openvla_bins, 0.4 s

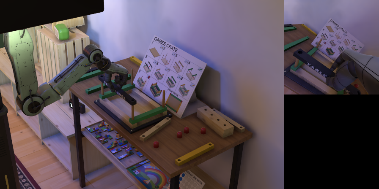R -123 -33 2219, 1 84 54, 82 -31 48, 9, tips 20 36 148, 21 75 150, 8 54 76, -13 51 67. Base. Camera 1289, 0 -85 -52

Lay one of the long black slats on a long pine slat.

128 134 132 128 128 128 0 128 128 128 128 128 128 128 128 128 128 128 128 128 128 128
